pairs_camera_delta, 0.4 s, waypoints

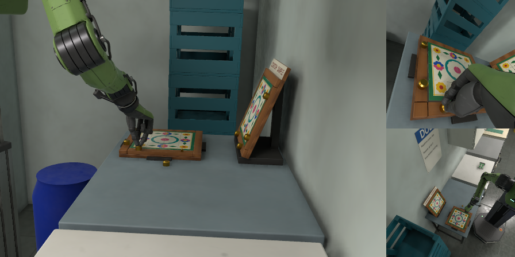R -175 41 1258, -3 96 27, 55 -21 81, 0, tips 15 42 124, 24 49 125, 6 51 124, -10 42 60. Base. Camera 1283, 3 -96 -27

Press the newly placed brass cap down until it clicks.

position x=+0 y=-4 z=-2 rotation rx=+0.3 ry=-0.3 rz=-0.4 thumb thumb_x=+1 thumb_y=+9 thumb_z=-3 index index_x=-2 index_y=-2 index_z=-1 middle middle_x=+0 middle_y=-2 middle_z=+0 ring ring_x=+0 ring_y=+0 ring_z=-1 | base forward=+0 left=+0 turn_left=+0.0
